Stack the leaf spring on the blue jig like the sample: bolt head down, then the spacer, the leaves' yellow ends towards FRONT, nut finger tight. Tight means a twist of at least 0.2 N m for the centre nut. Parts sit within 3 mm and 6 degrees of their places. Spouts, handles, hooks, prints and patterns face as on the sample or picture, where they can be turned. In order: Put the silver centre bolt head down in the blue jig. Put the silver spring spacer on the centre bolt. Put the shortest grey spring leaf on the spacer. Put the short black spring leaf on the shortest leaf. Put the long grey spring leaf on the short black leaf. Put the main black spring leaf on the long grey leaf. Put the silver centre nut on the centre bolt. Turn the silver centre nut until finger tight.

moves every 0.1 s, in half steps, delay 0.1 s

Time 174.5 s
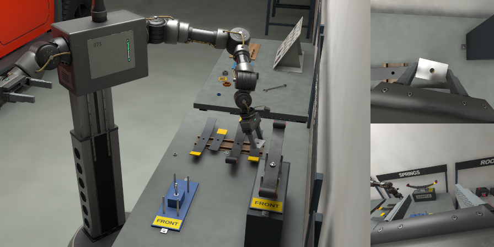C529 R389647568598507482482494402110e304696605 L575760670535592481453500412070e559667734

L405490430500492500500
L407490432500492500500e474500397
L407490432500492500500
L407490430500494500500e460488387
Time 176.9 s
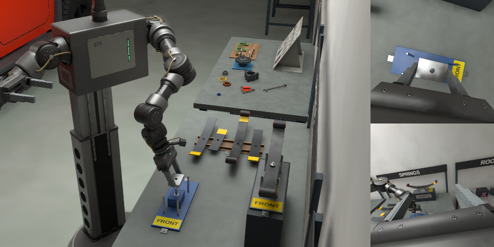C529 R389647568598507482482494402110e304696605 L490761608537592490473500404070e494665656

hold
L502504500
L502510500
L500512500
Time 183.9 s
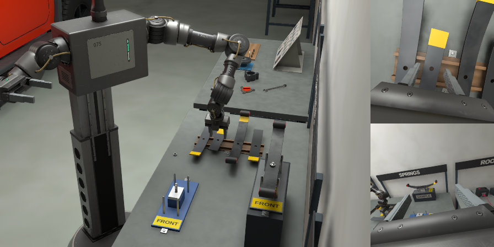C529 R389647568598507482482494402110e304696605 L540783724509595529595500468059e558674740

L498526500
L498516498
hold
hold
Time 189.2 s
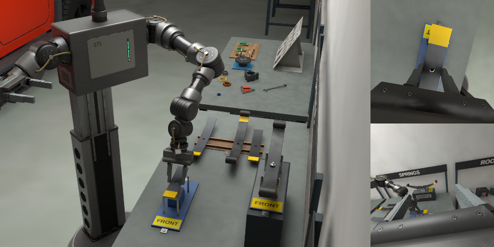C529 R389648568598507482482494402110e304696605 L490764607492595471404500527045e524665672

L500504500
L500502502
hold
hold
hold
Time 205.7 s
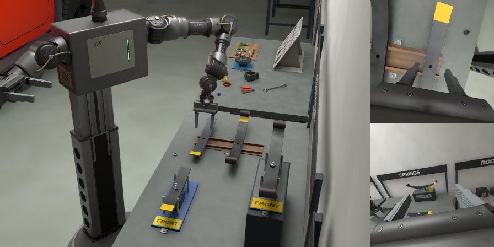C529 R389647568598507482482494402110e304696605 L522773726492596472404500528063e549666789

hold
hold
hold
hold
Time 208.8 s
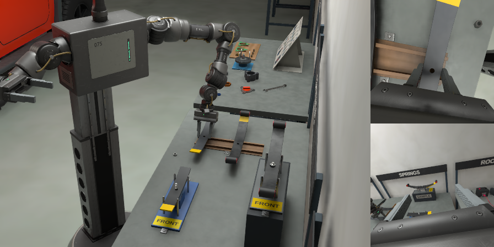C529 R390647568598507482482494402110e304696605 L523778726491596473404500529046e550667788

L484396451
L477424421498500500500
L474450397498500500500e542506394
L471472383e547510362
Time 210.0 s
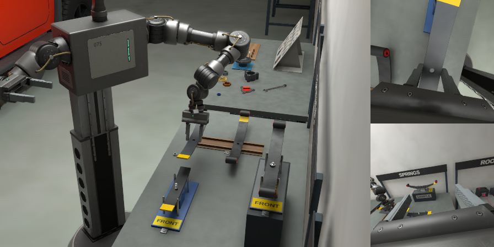C529 R389647568598507482482494402110e304696605 L507757669492596473404500528046e556666720

L468482387
L468482387
L470482389
L470484389
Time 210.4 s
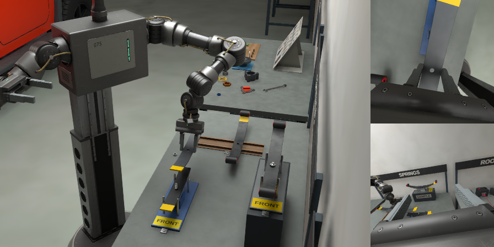C529 R389648568598507482482494402110e304696605 L500755646492596473404500528046e548665700

L470484389
L470486389498498500500
L470486387e433492417
L472498397e435500428
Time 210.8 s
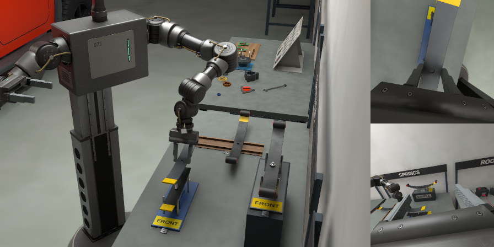C529 R389648568598507482482494402110e304696605 L494754623492596473404500527046e535665683

L477516413e438512438
L486532447
L497538476
L504528498
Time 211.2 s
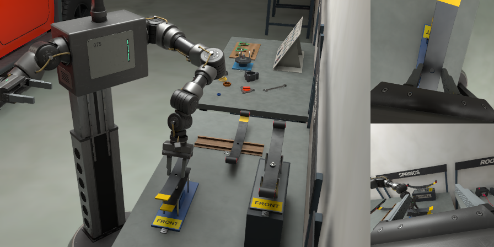C529 R389648567598507482482494402110e304696605 L489759607492596473404500528046e525669674

L504514508
hold
hold
hold
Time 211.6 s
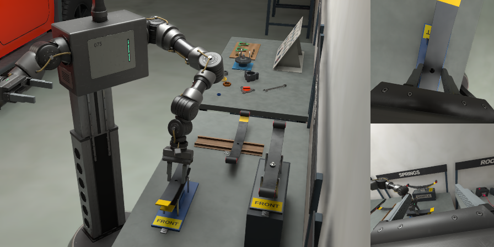C529 R389647568598507482482494402110e304696605 L490762607492596472404500527046e525670674

hold
L500492502
hold
L498490504
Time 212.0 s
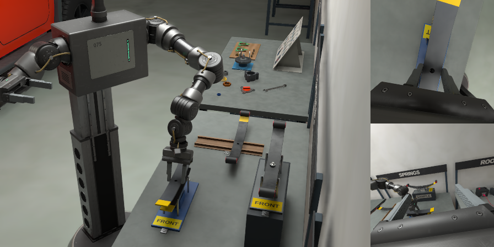C529 R389648567598507482482494402110e304696605 L490762607492596472404500527046e525670674

hold
hold
hold
hold
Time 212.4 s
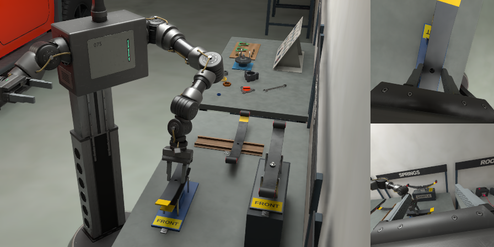C529 R389648567598507482482494402110e304696605 L489762607492596472404500527046e525670674

L502498502
L502502502
L500504502
L498504502
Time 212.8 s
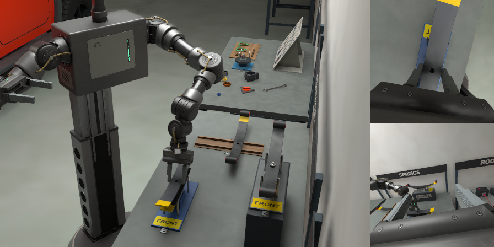C529 R389648568598507482482494402110e304696605 L490764607492596472404500527046e525671674

L500502502
L500502502
hold
hold
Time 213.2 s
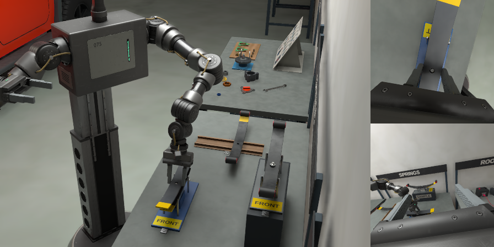C529 R389648568598507482482494402110e304696605 L490766607492596472404500527046e524672674

hold
L498506502
L498522502
L498528502
L500520500
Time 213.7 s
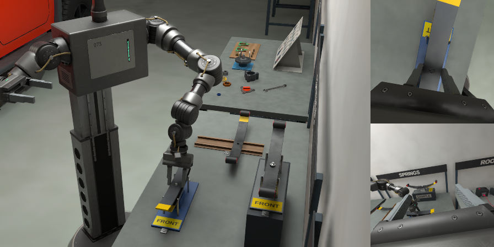C529 R389648568598507482482494402110e304696605 L490769607492596472404500527046e523676674

L500506502
L500498504
hold
hold
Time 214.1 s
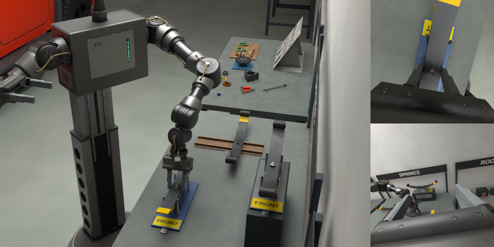C529 R389648568598507482482494402110e304696605 L490771607493596472404500527046e523676674

hold
L500502502500498500518
hold
hold
hold
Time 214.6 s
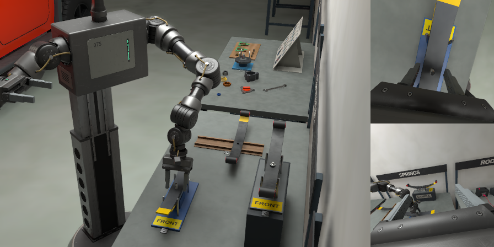C529 R389647568598507482482494402110e304696605 L490771607493596472404501527064e523677674

L500488500
L500464500
L506438508500494500500
L515420521500484500500
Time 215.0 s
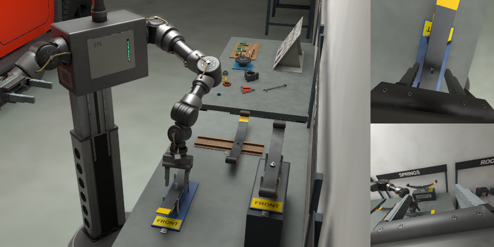C529 R389648568598507482482494402110e304696605 L490765608493596472403500525064e525673674

L530428543500468500500
L549454564500450500500
L561484578500436500500
L563500582498432500500e544502550
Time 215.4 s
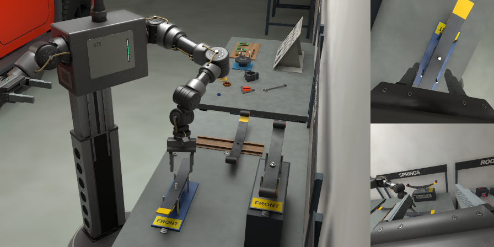C529 R389648568598507482482494402110e304696605 L499755619502596471400501494064e535667682

L559508580498430500500
L559508580500430500500
L557510582500430500500
L559508582500430500500e521484527
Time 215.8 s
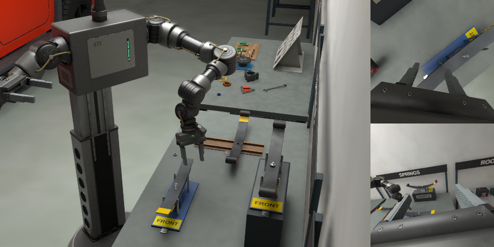C529 R389648568598507482482494402110e304696605 L511756635516595474414500448064e542669692

L557510582500430500500e515466515
L559508582500428498500e514460511
L557508582500430500500e513464516
L557508582500430500500e515474521
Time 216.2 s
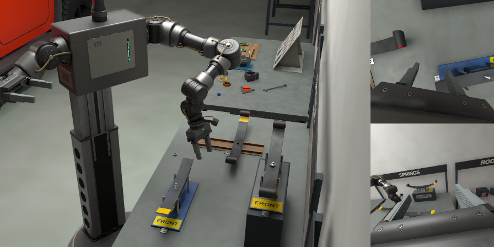C529 R389647568598507482482494402110e304696605 L522758652526595484449500414064e545662695

L555508582500430500500e517480525
L555510586502428498500e517486525
L555506584502428498500e521488533
L555508586500428500500e524496547
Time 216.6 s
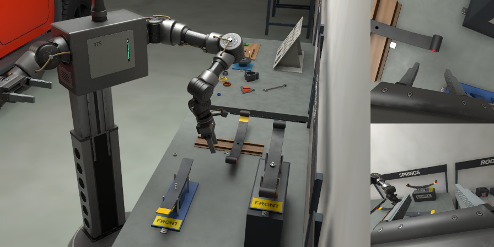C529 R389647568598507482482494402110e304696605 L534760668531595498495500400064e549659701

L553508584500430500500e526502555
L553508584500432498500
L551508584502430498500
L551508584502430500500
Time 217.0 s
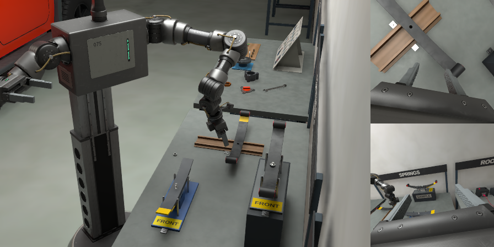C529 R389647568598507482482494402110e304696605 L545762685529595513543499410064e554660713

L551508582500430500500
L549510582500430500500
L549510584500430500500
L549512584502432500500
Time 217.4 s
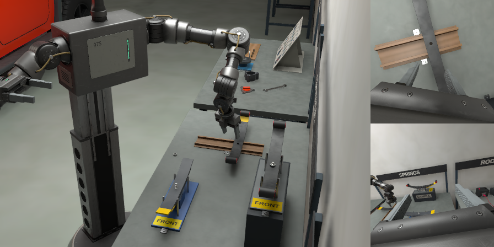C529 R389647568598507482482494402110e304696605 L555764702519595525581500441064e558661728

L547524578502440498500e508506562
L541540566502452498500
L528550543500468500500
L515550521500484500500
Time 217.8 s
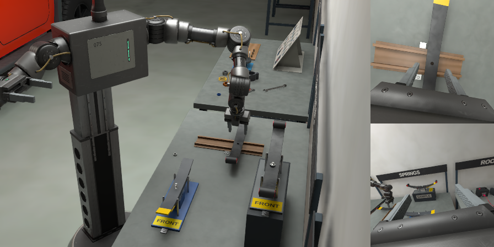C529 R389647568598507482482494402110e304696605 L563771715509595531596500472064e559665738

L504538506500494500500
hold
L498504498
hold
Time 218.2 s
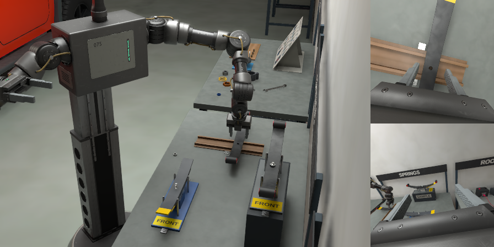C529 R389647568598507482482494402110e304696605 L564776716508594532597500475064e559668737

hold
hold
hold
L502500500
hold
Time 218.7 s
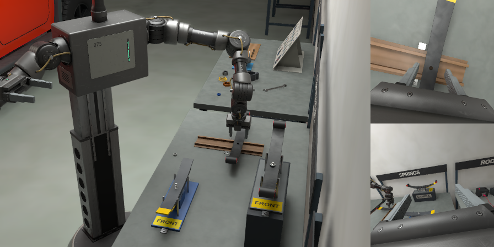C529 R389647568598507482482494402110e304696605 L564776716508595532597500475064e559668737

hold
hold
L500516498
L498530498
L498542500
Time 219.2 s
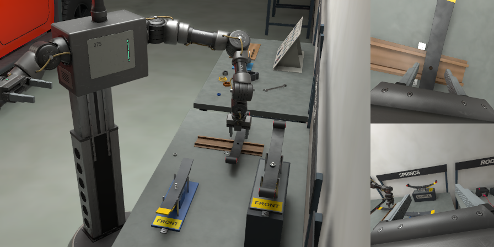C529 R389647568598507482482494402110e304696605 L564778715508595532597500475064e559670736

L498542498
L500536498
L500526500
L500514500
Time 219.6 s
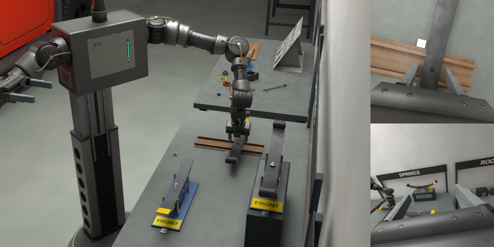C529 R389647568598507482482494402110e304696605 L564785715508594532597500475064e557675734

hold
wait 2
L500498500500500500460
L500500500500500500460
L500500500500500500460
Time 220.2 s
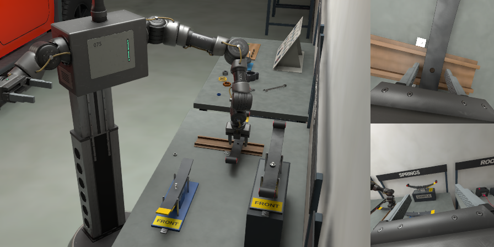C529 R389647568598507482482494402110e304696605 L563786715508595532597500475064e557675733

L500500500500500500460
L500500500500500500460
L500500500500500500490
L500486500500500500490
L500464500500500500490
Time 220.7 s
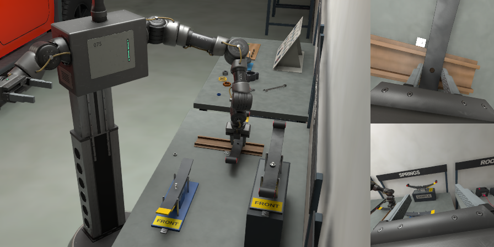C529 R389647568598507482482494402110e304697605 L563787715508595532597500475046e557675734

L500430500500506500500
L498398498500514500500
L492374492500526498500
L483374485500540498500
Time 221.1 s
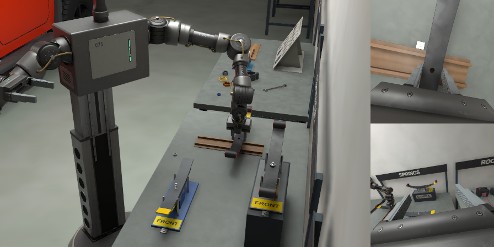C529 R390647568598507482482494402110e304696605 L564774715510595530595500468046e560666739

L473392475500552498500e504428494
L459424466502554500500e501440472
L448446456502552500500e498460454
L438464448502554500500e494478440
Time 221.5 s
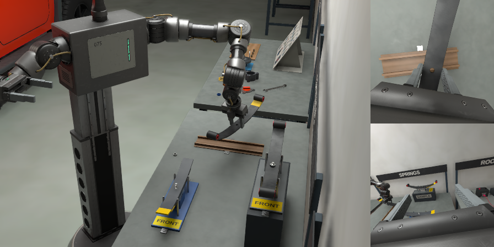C529 R390647568598507482482494402110e304696605 L558756710521595525577499436046e560654736

L432476445500556500500e489476428
L428484445500554500500e485482419
L428486445500552500500e481488417
L428488445500554500500e479498421
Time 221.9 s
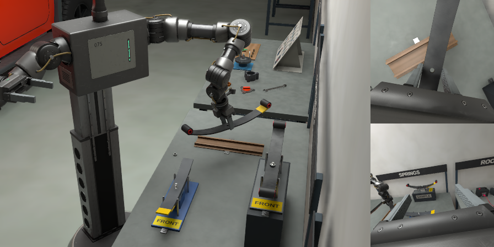C529 R390647568598507482482494402110e304696605 L545754699530594515546500411046e557652721

L430488445500556502500e475492423
L432488443500554502500e471490423
L434488441500554500500e465484419
L433486437500554498500e459488414
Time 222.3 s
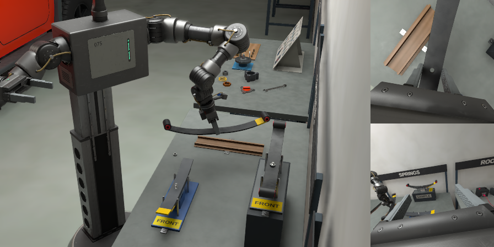C529 R390648568598507482482494402110e304696605 L532754688532595502506500400046e551652705

L435486434500554500500e459478426
L437486432500552500500
L443484432498552500500
L445486430498552498500
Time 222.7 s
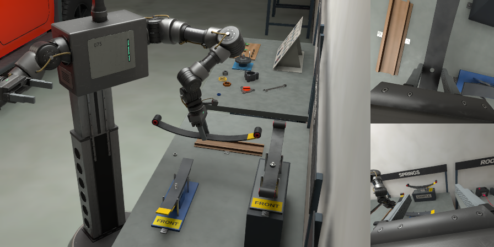C529 R389648567598507482482494402110e304696605 L519753675531595489466500406046e544651693

L449486428498552498500
L453486424500552498500
L455486422498552500500
L457486420498552500500
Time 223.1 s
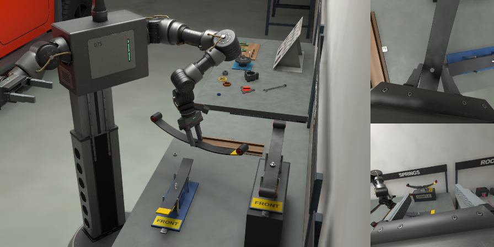C529 R389648568598507482482494402110e304696605 L509753660524595478431501428046e541653688

L461486421498550500500
L465484419498550498500
L469484419496550498500
L469484417496550500500
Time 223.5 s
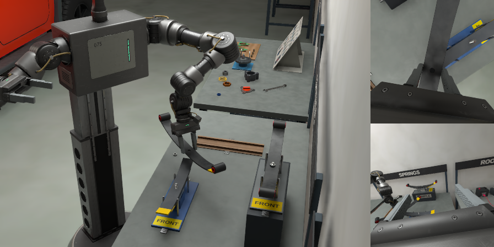C529 R389648568598507482482494402110e304696605 L502753643513595471408501461046e539654686

L471484417498550500500
L471484417498548500500
L471484413496550500500e475490471
L468486407496548500500e466492461
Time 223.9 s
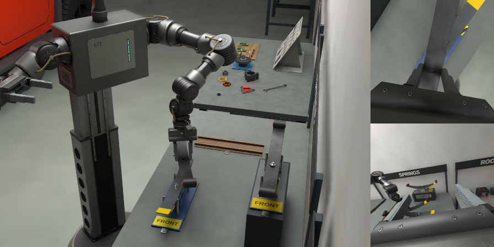C529 R389648567598507482482494402110e304696605 L496753627500595469400500500046e535655682

L470498409496540500500e458500458
L473514421496524500500
L484530447496510500500
L491532474
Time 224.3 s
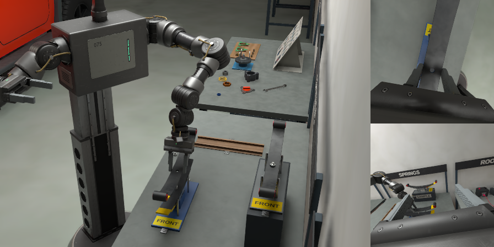C529 R389648567598507482482494402110e304696605 L490757610492595470404500528046e526659673

L500522496
hold
hold
hold
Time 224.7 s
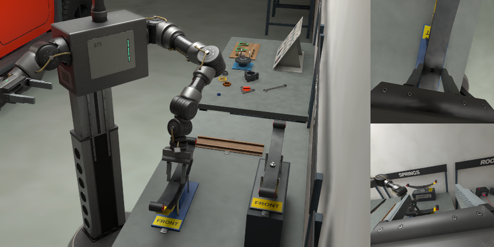C529 R390648567598507482482494402110e304696605 L490763608492595469404500527046e525663673

hold
hold
L500488502
L500490502
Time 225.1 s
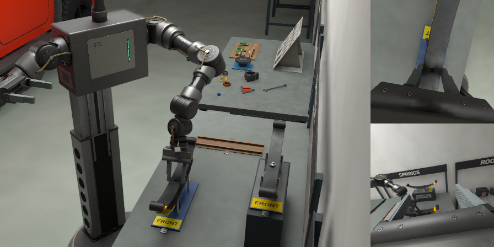C529 R389648567598507482482494402110e304696605 L489763608492595469404500527046e525663673

L502494502
L500498502
L500498504498500500500
L500498504
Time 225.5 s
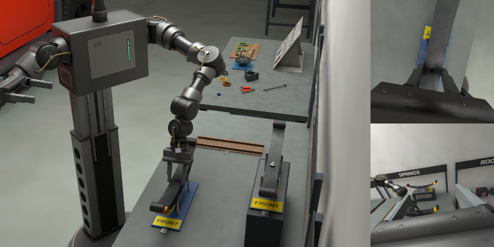C529 R389648567598507482482494402110e304696605 L490764607491595468404500527046e525664673

L500496504
L500494504
hold
hold
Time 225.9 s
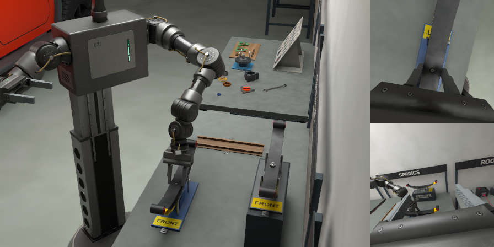C529 R389648567598507482482494402110e304696605 L490766607491594468404500527046e524665673

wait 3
L498486504
L496486504
hold
L498486504
hold
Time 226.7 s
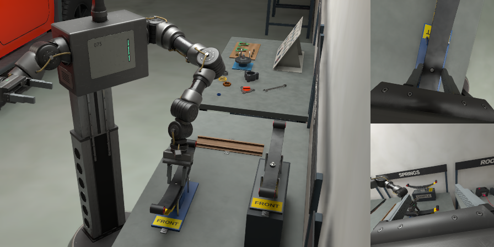C529 R389648567598507482482494402110e304696605 L490766608491594468404500527046e524665673

hold
L500498504
L500508504
L498514504
L498508502
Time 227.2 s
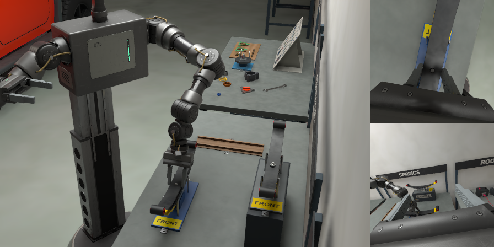C529 R389648567598507482482494402110e304696605 L490768608491594468404500527046e524668673

hold
hold
hold
hold
